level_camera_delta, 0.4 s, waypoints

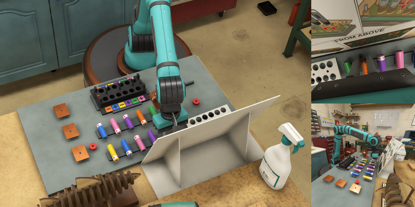R 115 1368 981, 6 99 -13, -90 0 -43, 18. Base. Camera 1411, 4 77 64, 100 -5 0

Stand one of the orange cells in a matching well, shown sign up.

R470457524495494497497 B500500500
